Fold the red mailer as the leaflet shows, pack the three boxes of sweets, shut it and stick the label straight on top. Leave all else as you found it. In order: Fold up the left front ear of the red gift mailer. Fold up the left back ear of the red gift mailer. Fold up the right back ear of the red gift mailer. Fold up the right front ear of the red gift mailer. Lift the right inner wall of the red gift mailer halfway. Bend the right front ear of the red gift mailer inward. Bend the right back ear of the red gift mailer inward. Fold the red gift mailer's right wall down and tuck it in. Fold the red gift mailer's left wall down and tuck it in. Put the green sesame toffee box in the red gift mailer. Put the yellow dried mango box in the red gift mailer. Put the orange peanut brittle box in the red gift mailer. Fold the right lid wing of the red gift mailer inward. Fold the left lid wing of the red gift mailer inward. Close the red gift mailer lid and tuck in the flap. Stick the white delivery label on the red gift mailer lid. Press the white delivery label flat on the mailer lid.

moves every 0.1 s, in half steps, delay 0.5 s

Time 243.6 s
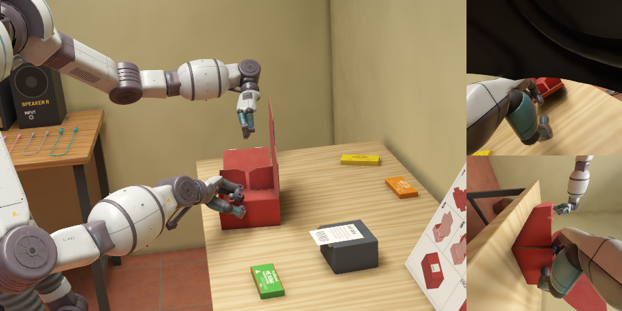C520 R492691658582556511500481598000t524542633i527571635m509554593e380655538 L498682775500597474501526596016t524467633i526416635m509445593e397628787

Rm500500496
Rt502514494i502487494m500500496
Rm500500496 L500502500
R500500500i500487493m500500496 L499524494
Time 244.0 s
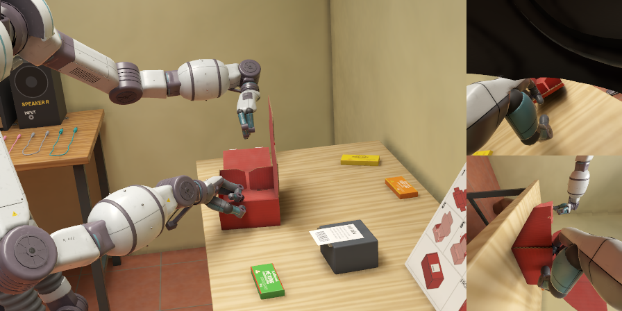C520 R492691658582556511500481598000t524544633i528569635m509554591e380655538 L498682775500597474501526596016t524467633i526416635m509445593e397628787

L497554484
Rt503514493m500500496 L496574478
L498570478500498500500
Rm500501497 L499538462498498498500
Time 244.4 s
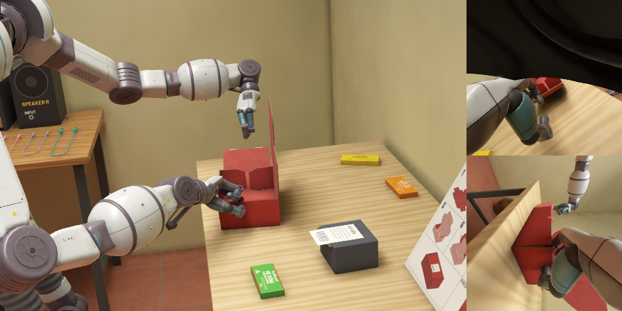C520 R492691658582556511500481598000t524544633i529569635m509554586e380655538 L498682775500597474501526597016t524467633i526416635m509445593e397628787

L499500437496498499500
L500476427492500499500
L499474423488500500500e484520491
L501474421482500499500e487522486
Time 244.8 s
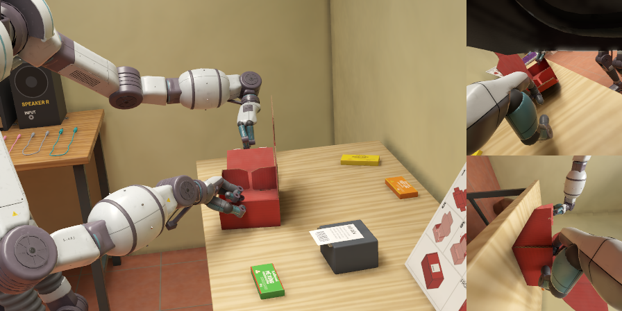C520 R492691658582557511500481598000t524544633i527569636m509554582e380655538 L498694772499596474501527596016t524467633i526416635m509445593e398631784

L501472421476500500500e490526479
L503470420474500500500
L501470421476500500500
L501478423477500498500
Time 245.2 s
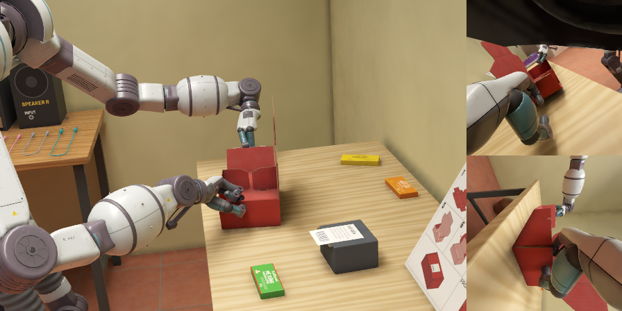C520 R492691658582556511500481598000t524544633i527569636m509555580e380654538 L497693759500595468500532595016t524467633i526416635m509445593e395636781

L500488429480500499500
L499502435480500501500
L502510439484500499500
L501520449487500498500i499499500
